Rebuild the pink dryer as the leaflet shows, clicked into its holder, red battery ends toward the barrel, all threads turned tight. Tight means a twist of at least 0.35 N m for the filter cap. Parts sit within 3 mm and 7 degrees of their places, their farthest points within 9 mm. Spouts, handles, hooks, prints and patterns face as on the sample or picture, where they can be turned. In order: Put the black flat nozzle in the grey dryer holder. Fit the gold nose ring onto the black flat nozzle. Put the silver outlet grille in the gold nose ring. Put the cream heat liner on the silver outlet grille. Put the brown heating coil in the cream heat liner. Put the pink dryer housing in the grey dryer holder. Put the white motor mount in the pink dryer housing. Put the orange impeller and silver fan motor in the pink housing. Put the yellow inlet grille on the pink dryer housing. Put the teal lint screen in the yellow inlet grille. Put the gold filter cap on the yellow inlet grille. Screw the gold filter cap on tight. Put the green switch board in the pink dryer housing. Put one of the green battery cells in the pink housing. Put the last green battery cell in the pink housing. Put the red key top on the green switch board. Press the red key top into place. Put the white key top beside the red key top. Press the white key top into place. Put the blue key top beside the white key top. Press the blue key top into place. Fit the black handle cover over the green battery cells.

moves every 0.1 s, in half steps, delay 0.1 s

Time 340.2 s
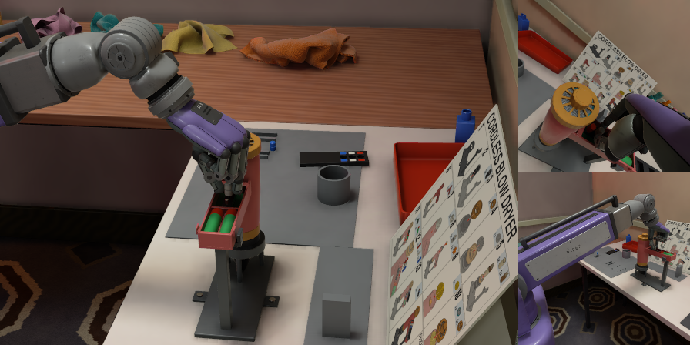C529 R482647509500600500597500474000t515538622i516564623m507532573r492529567l483530558e431604518

Rt500496500m500500502r500500501l500500502
Rt500494500i500501500m500502507r499501504l500500506
Ri500499500r499501506l500500505
Ri500498500m500501504r499501505l500502509
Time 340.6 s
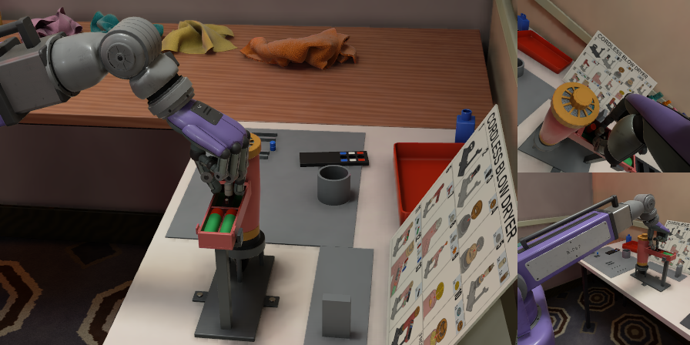C529 R482647509500600500597500474002t515533622i515567623m507533577r492530569l483530561e431604518

Ri500498500m500501503r500502504
Rt500499500m500501503r500501503
R499496498m500502507r500501503l500501503
R499486498l500501502
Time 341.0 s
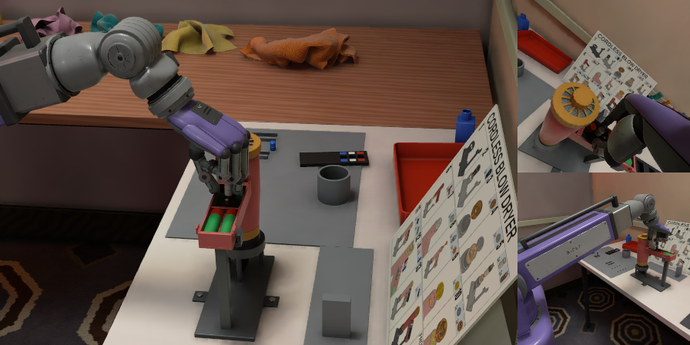C529 R482647509500600500597500474004t515531622i516565623m507535582r492531576l482532568e431604518

R497474499r500500502l500501502
R497468499
R496468501
R488474500l500500501
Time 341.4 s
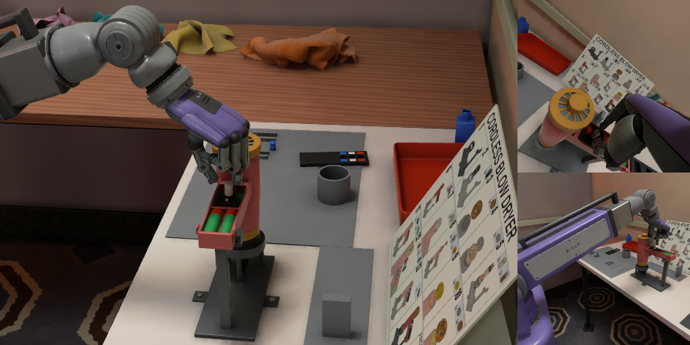C529 R482642509500600500597500474005t515531622i516565623m507536586r492532578l482533570e431601518

R481484503
R478494503
R482498502
R488500500
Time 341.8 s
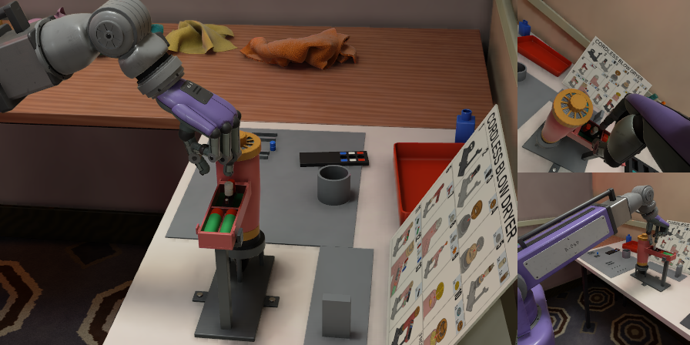C529 R479640509500600500597500474005t515531622i516565623m507536586r492532579l482533570e429598518

hold
hold
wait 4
R496506498
R496512498
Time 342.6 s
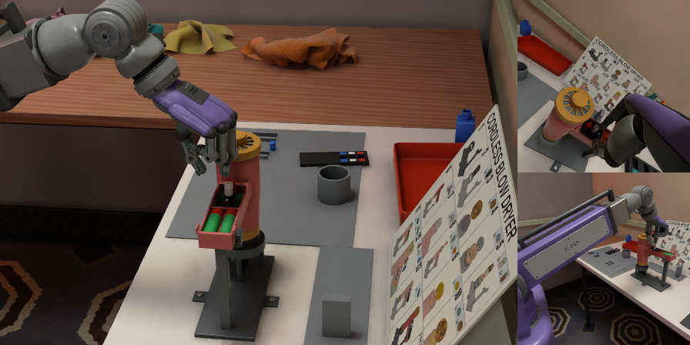C529 R478640510500600500597500474005t515531622i516565623m507536586r492532579l482533570e427599518

R497512499
R499510498
R499510498
R499512498
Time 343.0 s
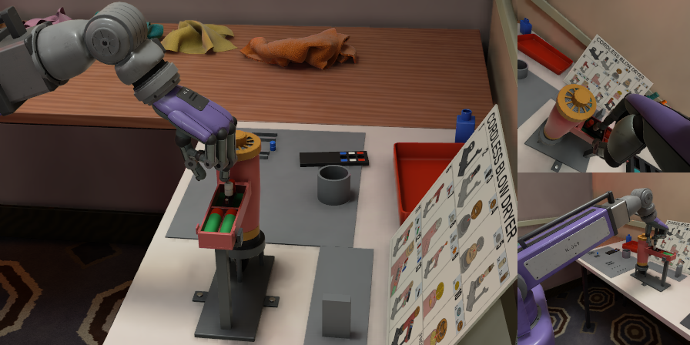C529 R478643509500600500597500474005t515531622i516565623m507536586r492532579l482533570e427601518

R497514499
R497516499
R499516498
R500516500
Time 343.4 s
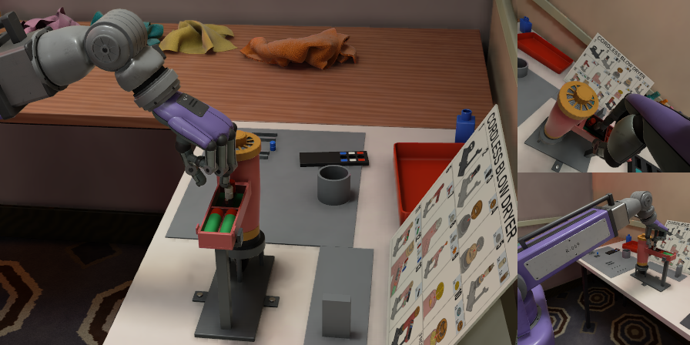C529 R478644509501600500597499474005t515531622i515565623m507536586r492532579l482533570e427603518

hold
R498514501
R498504501
R500496500
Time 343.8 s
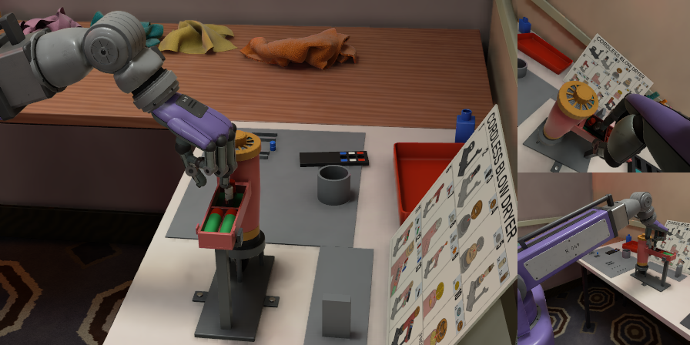C529 R478644509502600500596498474004t515531622i515564623m507536586r492532579l482533570e426603518

R500494500
R499498498
R497502499
R499506498
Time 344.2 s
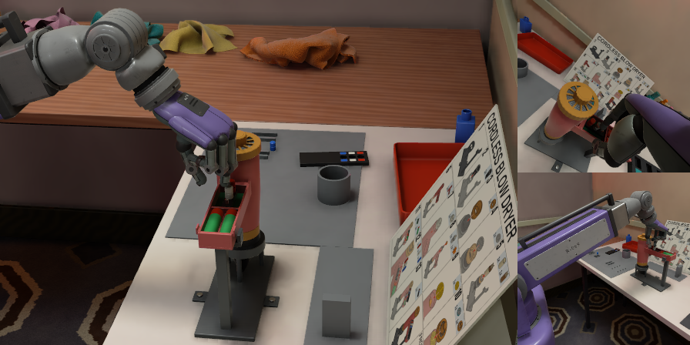C529 R478644510500600500597499474005t515531622i516565623m507536586r492532579l482533570e427602518

R497510499
R497514499
R497518499
R499520498
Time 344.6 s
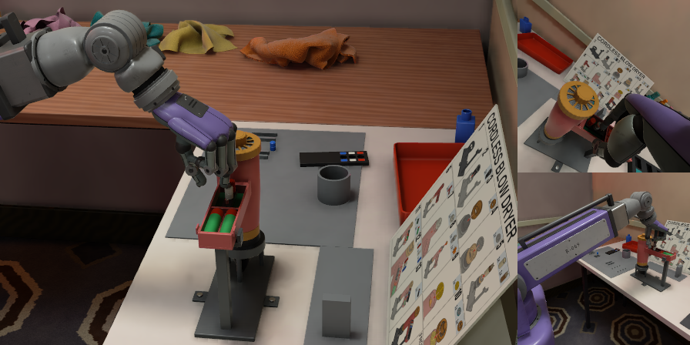C529 R478644510502600500597498474005t515531622i515565623m507536586r492532579l482533570e426603518

R499522498
hold
hold
R499506498
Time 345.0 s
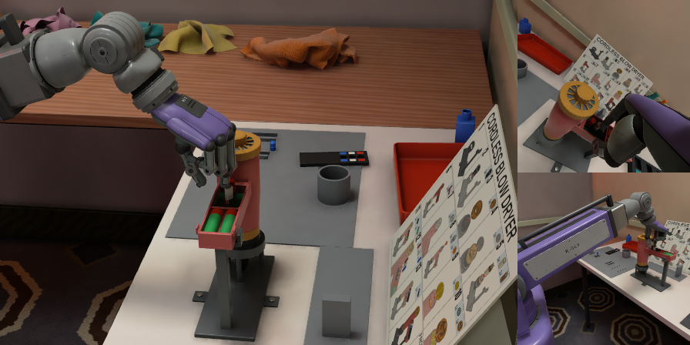C529 R478645510503600500596497474004t515531622i515564623m507536586r492532579l482533570e426603518

R499490498
R502476499
R499466498
R499476498
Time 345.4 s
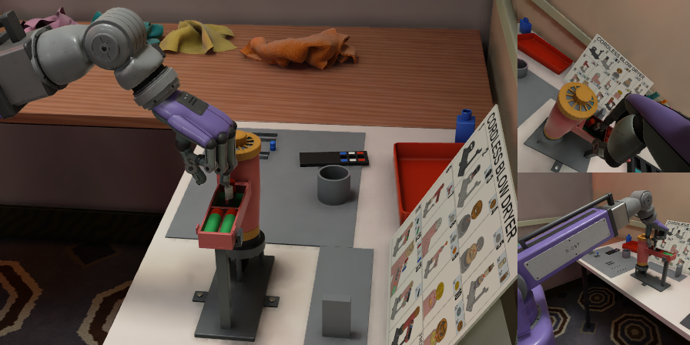C529 R478643509501600500597499474005t515531622i516565623m507536586r492532579l482533570e427601518

hold
hold
R497498499
hold
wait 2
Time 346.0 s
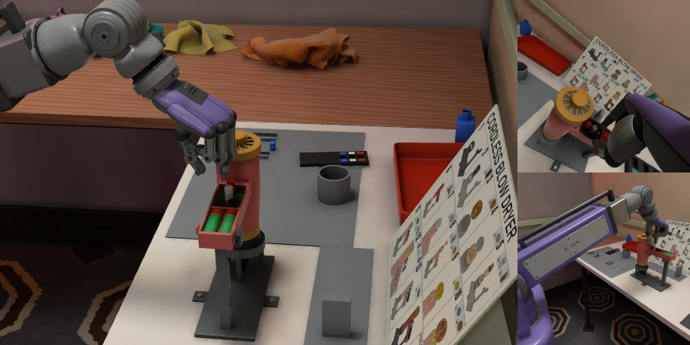C529 R478640509500600500597500474005t515531622i516565623m507536586r492532579l482533570e427599518

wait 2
R499484503t500499500i500501500
R500466507
R504452524
R506450546
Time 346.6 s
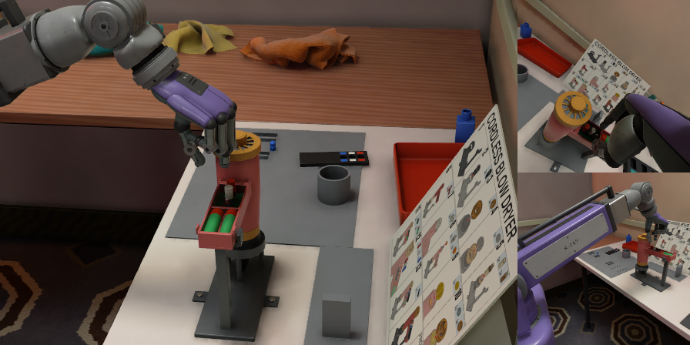C529 R478636511500600500597500474006t515530622i516565623m507536586r492532579l482533570e427596519

R512460573500498500500
R516476597
R519492609500496500500
R518506615
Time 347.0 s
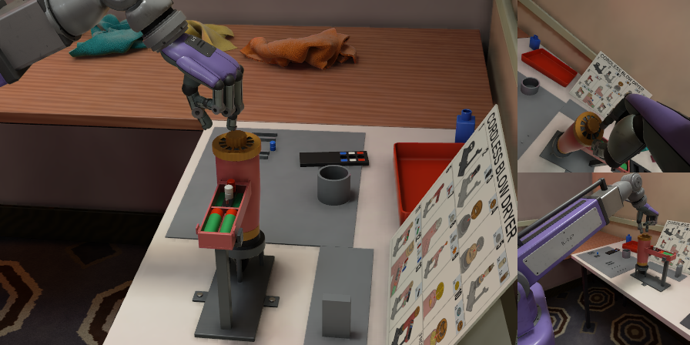C529 R482629529500600499597500475006t515530622i516566623m507536586r492532579l482533570e431590534

R517516613503496501500
R517522611
R519526609502496499500
R517530611
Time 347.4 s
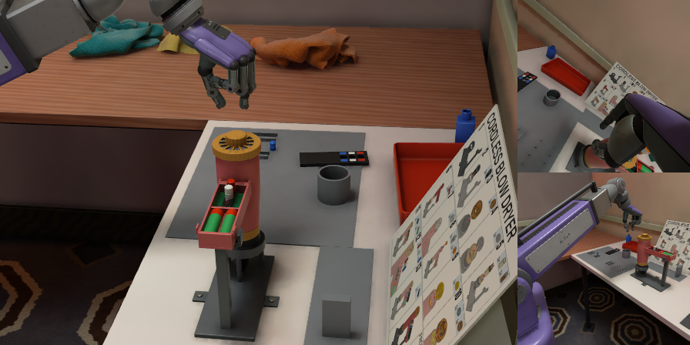C529 R486633552500600500597500477006t515530622i516566623m507536586r492532579l482533570e435593552

R516534609
R518538608502498499500
R517540606503496501500
R517542606
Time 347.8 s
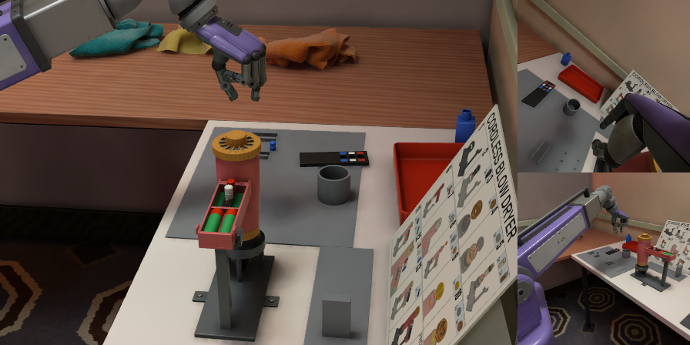C529 R489640571500600500598500478006t515530622i516566623m507536586r492532579l482533570e437597565

R517544606500496500500
R516548604
R517550603502496499500
R515552600
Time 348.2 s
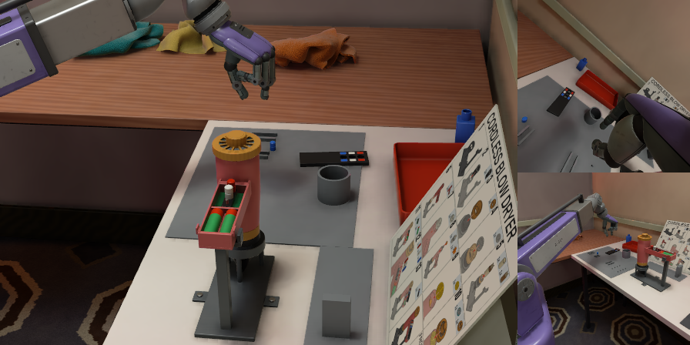C529 R493650592500600499598500480006t515530622i516566623m507536586r492532579l482533570e442604583

R516558597
R516560597502498499500
R515562593502496499500
R512562583
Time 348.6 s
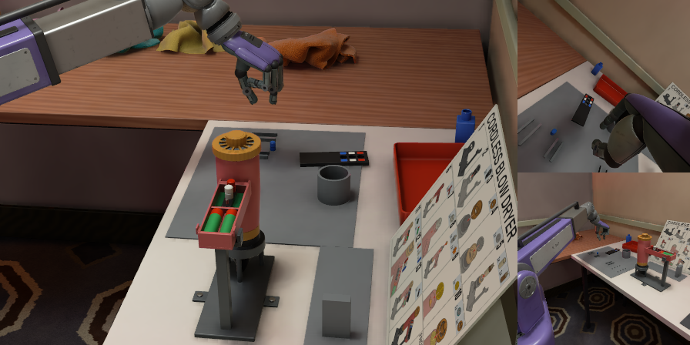C529 R496662612500600500598500482006t515530622i516566623m507536586r492532579l482533570e446614600

R511562567
R507556551500498500500
R505546530
R501534516
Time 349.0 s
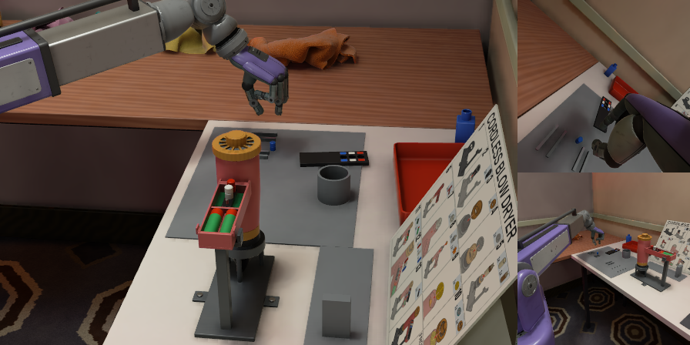C529 R498674625500600500599500484006t515530622i516566623m507536586r492532579l482533570e449624612

R501518504
hold
hold
hold
hold
